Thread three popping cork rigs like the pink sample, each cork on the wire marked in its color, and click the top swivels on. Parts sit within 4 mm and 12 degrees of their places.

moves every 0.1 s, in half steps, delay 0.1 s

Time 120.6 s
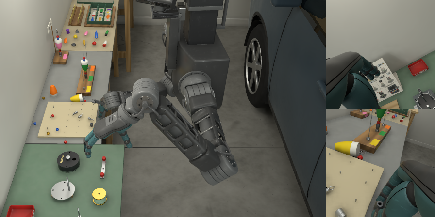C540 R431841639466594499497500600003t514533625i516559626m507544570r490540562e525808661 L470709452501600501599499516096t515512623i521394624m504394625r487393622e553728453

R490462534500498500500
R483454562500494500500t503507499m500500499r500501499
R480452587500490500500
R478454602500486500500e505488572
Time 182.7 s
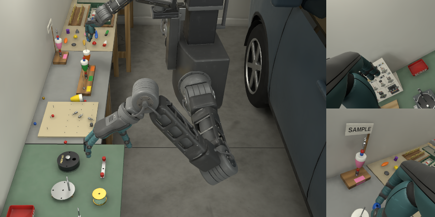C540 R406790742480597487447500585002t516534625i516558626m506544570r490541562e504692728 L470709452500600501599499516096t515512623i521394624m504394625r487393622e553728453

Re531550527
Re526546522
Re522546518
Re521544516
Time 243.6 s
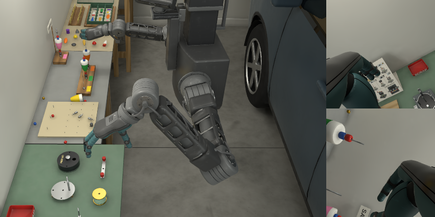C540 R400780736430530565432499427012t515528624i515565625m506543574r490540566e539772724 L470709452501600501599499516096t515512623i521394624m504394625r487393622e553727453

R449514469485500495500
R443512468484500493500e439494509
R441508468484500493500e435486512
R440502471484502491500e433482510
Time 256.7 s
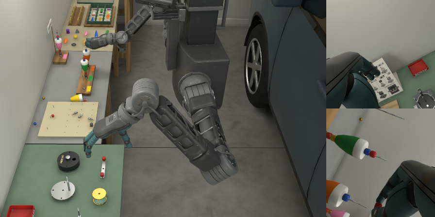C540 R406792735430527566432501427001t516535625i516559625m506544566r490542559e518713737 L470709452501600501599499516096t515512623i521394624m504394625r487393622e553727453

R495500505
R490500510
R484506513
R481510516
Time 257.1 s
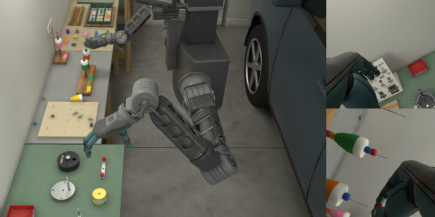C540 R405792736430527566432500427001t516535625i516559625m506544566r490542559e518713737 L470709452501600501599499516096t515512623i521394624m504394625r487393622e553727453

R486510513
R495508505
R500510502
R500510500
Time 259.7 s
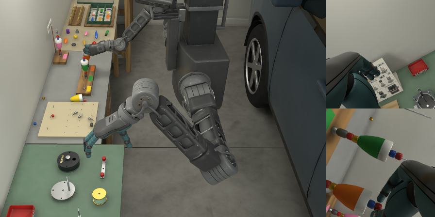C540 R403804738430527566432500427010t515529625i515565626m506544567r490541560e513723737 L470709452501600501599499516096t515512623i521394624m504394625r487393622e553727453

Rm500500505r500499505
Rm500500502
Rm500500502
Rm500500502r500500501
hold
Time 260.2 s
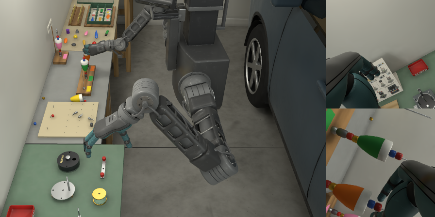C540 R403804738430527566432500427012t515528625i515566626m507543573r490540566e513723737 L470709452501600501599499516096t515512623i521394624m504394625r487393622e553727453

hold
R503500495t500499500i500501500
R508498490498500500500
R518496478494504499500
R526494467489508498500
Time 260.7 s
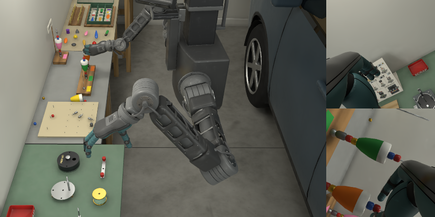C540 R404804736430528566431500427013t515527625i515566626m507543574r490540566e513722737 L470709452500600501599499516096t515512623i521394624m504394625r487393622e553727453

R535496449482514499500
R541498435473518499500
R541502427469522498500
R537506428467524498500
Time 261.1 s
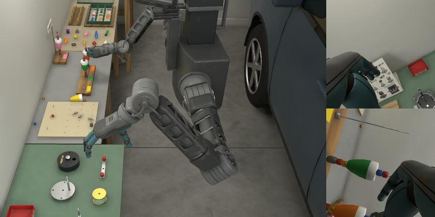C540 R412803725438539568424490436013t515527625i515566626m507543574r490540566e515719737 L470709452501600501599499516096t515512623i521394624m504394625r487393622e553727453

R531510427467524498500
R529512424467522498500
R524514422469522498500
R520514423469522498500
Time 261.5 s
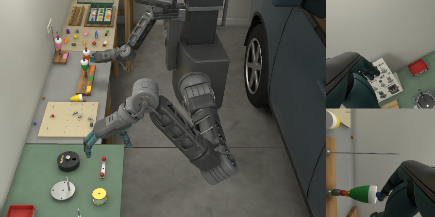C540 R419806710450556566414478453013t515527625i515566626m507543574r490540566e513722737 L470709452501600501599499516096t515512623i521394624m504394625r487393622e553727453

R516514422469522498500
R516514422467522498500
R514514422467524498500
R512514422467524498500
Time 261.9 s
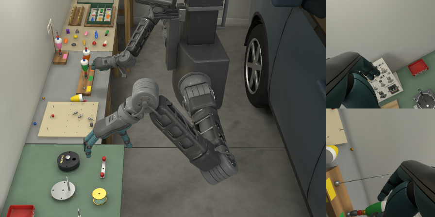C540 R423810693461572558408471474013t515527625i515566626m507543574r490540566e509731737 L470709452501600501599499516096t515512623i521394624m504394625r487393622e553727453

R510516421469522498500
R510516421469522498500e459560477
R510516421469522498500
R508516421467522498500
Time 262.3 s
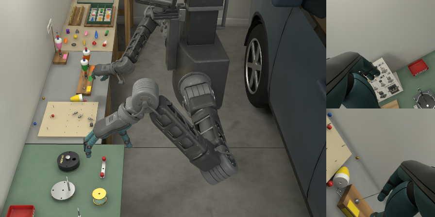C540 R426814677471584546405470496013t515527625i515566626m507543574r490540566e501744733 L470709452501600501599499516096t515512623i521394624m504394625r487393622e553727453

R510518421467524498500
R508518423469524498500
R506516424469522498500
R506518424467522498500
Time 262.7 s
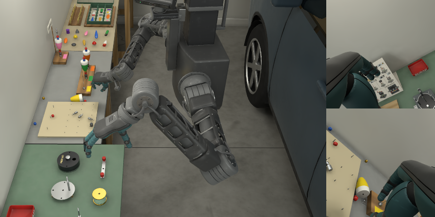C540 R428818660479593529406473519013t515527625i515566626m507543574r490540566e494757726 L470709451501600501599499516096t515512623i521394624m504394625r487393622e553727453

R506518422467522498500e471554454
R504520422469522498500e473552452
R500520423469524498500e478554449
R500522425467524498500e484552448
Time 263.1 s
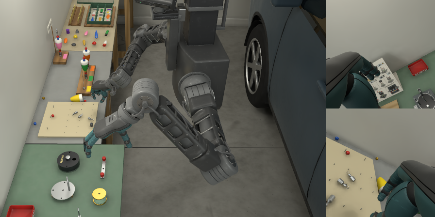C540 R429822643484598510410481539013t515527625i515566626m507543574r490540566e488768717 L470709452501600501599499516096t515512623i521394624m504394625r487393622e553727453

R498526425467522498500e489548449
R493528430469522500500
R490530445473518499500
R492530459479514498500
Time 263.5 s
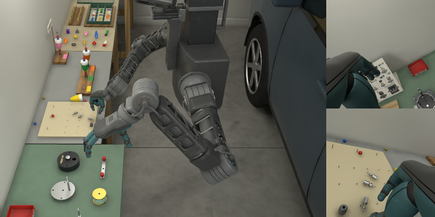C540 R429827627485598490418493557013t515527625i515566626m507543574r490540566e485779706 L470709452501600501599499516096t515512623i521394624m504394625r487393622e553727453

R494524477486510499500
R495518487490506500500
R497510494
hold
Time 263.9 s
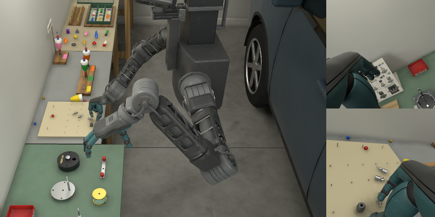C540 R428832622485597481421500562013t515527625i515566626m507543574r490540566e486783701 L470709451501600501599499516096t515512623i521394624m504394625r487393622e553727453

hold
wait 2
R495504495
R489510486
R483520477
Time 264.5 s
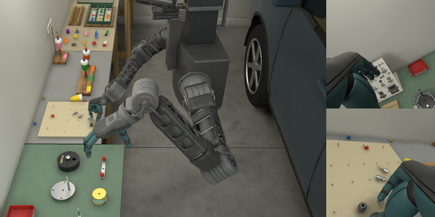C540 R427833621485597481421500562013t515527625i515566626m507543574r490540566e486784701 L470709452501600501599499516096t515512623i521394624m504394625r487393622e553727453

R481526473
R486526480
R492522491
R498516498502500500500
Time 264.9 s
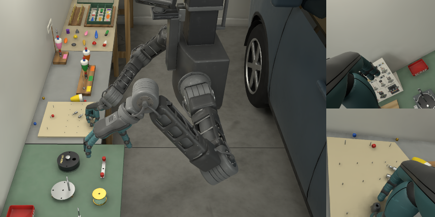C540 R424837617485597481421500562013t515527625i515566626m507543574r490540566e485787695 L470709451501600501599499516096t515512623i521394624m504394625r487393622e553727453

R500510500
hold
R500502500
hold
hold
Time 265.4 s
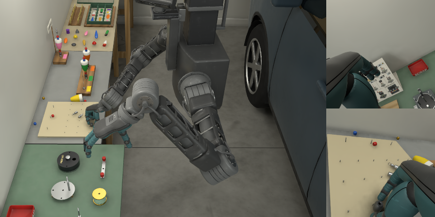C540 R423839616485597482421500562013t515527625i515566625m507543574r490540566e485787694 L470709452501600501599499516096t515512623i521394624m504394625r487393622e553727453

Rt500507500i500495500
hold
Rt500507500i501494500
Rt500508499i501494500
Rt500509499i501494500
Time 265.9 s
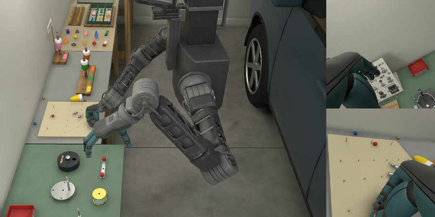C540 R424839616485597481421500562007t515530626i516561626m507543574r490540566e485787694 L471709451501600501599499516096t515512623i521394624m504394625r487393622e553727453

R498502502t500510499i500494500
Rt500507498i500497499
Rt501511496i501493497m500500499r500500499
Rt501516495i502489496m500500497r500500497
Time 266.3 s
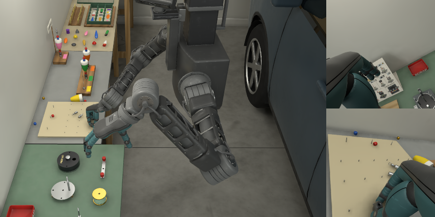C540 R424839616485597481421500562005t515531626i516558626m507543574r490540566e485787694 L470709451501600501599499516096t515512623i521394624m504394625r487393622e553727453

Rt502519494i503487495
Ri502487495m500500497r500500497
Rm500500497r500500497
Rm500500497r500500497
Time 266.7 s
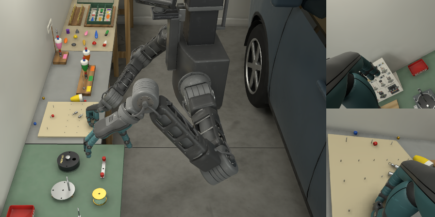C540 R424839616486597481421500562003t515532625i516556625m507544571r490540562e485787694 L470709451501600501599499516096t515512623i521394624m504394625r487393622e553727453

Ri502488496m500500497r500500497
hold
Rm500500497r500501497
R498498502
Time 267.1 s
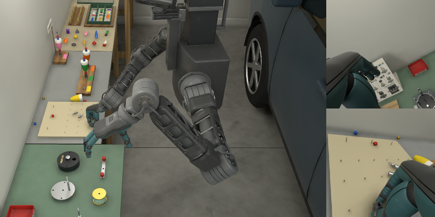C540 R424839616486597481421500562003t515532625i516557626m507544567r490540559e485787694 L470709451501600501599499516096t515512623i521394624m504394625r487393622e553727453

Rm500500497e494494503
R498496502t502516495i502487495m500500497r500501499
R498496500
Rm500501498r500501499
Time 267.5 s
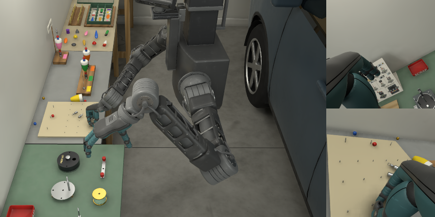C540 R424839617485597482421500562003t514533625i516558626m507544564r490542557e484787695 L470709452500600501599499516096t515512623i521394624m504394625r487393622e553727453

hold
hold
R500502500
R500506500
hold
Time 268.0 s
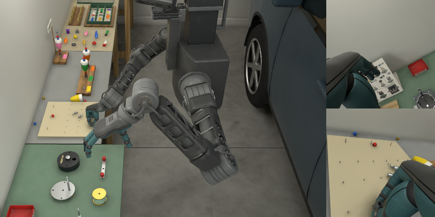C540 R423839617485597482421500562003t514533625i516558626m507545562r490542556e484786695 L470709452501600501599499516096t515512623i521394624m504394625r487393622e553727453

hold
hold
R500494500
R500484502
R498468513
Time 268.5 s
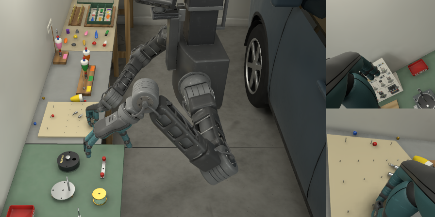C540 R423839617485597482421500562003t514533625i516558626m507545562r490542556e484787695 L470709452501600501599499516096t515512623i521394624m504394625r487393622e553727453

R495456527500502500500
R491446552
R486442578500502500500e508454566
R485444594500504500500e516442576
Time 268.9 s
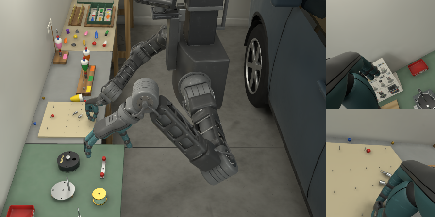C540 R423830622485597482422500562003t514533625i516558626m507545562r490542556e484783700 L470709451500600501599499516096t515512623i521394624m504394625r487393622e553727453

R484446599e522436577
R486448598500504500500e528432574
R486450598e530426572
R484448599500504500500
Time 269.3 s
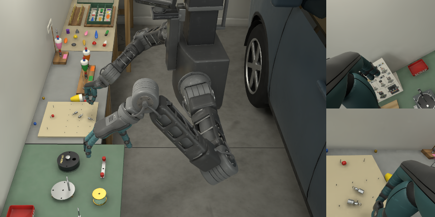C540 R419819642484597482423500564003t514533625i516558626m507545562r490542556e489770716 L470709451500600501599499516096t515512623i521394624m504394625r487393622e553728453

R484448599
R484448599500502500500
R484450599500502500500
R484448599500504500500
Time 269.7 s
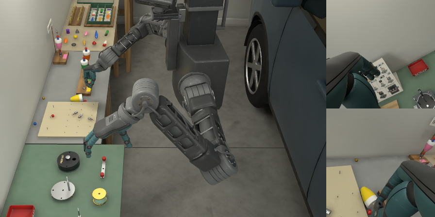C540 R416808662484597482424500566003t514533625i516558626m507545562r490542556e496753729 L470709452500600501599499516096t515512623i521394624m504394625r487393622e553727453

R484448599500504500500
R484448599
R483450595500504500500
R479456575
